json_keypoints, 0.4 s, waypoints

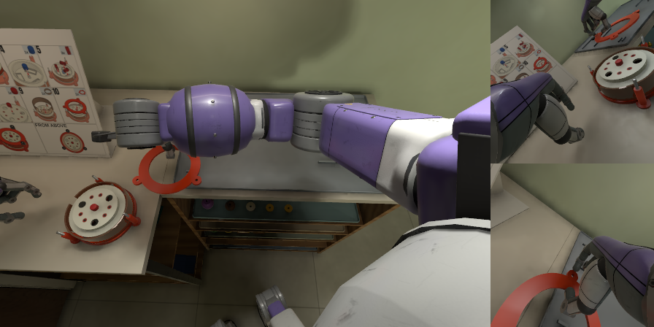R 507 -44 64, -1 0 -100, 86 -52 -1, 20, tips 16 22 108, 18 69 109, 6 45 62, -10 43 56. L 517 299 57, 11 -17 -98, -52 83 -21, 22, tips 15 -21 124, 15 -72 125, 6 -43 74, -10 -40 66. Base. Head -29 60. Camera 130 -33 534, 44 -25 -86, -49 -87 0
{"right": {"points": [507.3, -43.7, 183.8, 489.4, -33.2, 64.0, 523.7, -53.9, 63.7], "thumb": [16.4, 21.8, 107.6], "index": [17.9, 68.8, 108.8], "middle": [6.5, 44.9, 62.2], "ring": [-10.0, 42.7, 55.7]}, "left": {"points": [503.6, 320.1, 174.5, 505.9, 316.3, 52.8, 527.7, 282.0, 61.4], "thumb": [14.7, -21.0, 124.4], "index": [15.5, -72.2, 125.0], "middle": [5.9, -42.9, 74.1], "ring": [-10.1, -40.1, 65.8]}, "base": [0.0, 0.0, 0.000], "head": [-0.510, 1.041]}

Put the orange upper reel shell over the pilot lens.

{"right": {"points": [540.0, 28.3, 199.1, 527.9, 33.7, 79.2, 550.8, 24.0, 79.0], "thumb": [17.6, 34.9, 102.8], "index": [19.8, 54.4, 102.3], "middle": [6.5, 45.0, 62.1], "ring": [-10.0, 42.7, 55.6]}, "left": {"points": [503.5, 320.2, 174.5, 505.9, 316.2, 52.8, 527.6, 282.0, 61.4], "thumb": [14.6, -21.1, 124.4], "index": [15.4, -71.5, 125.0], "middle": [5.9, -43.1, 74.4], "ring": [-10.1, -40.2, 65.7]}, "base": [0.0, 0.1, 0.000], "head": [-0.511, 1.040]}
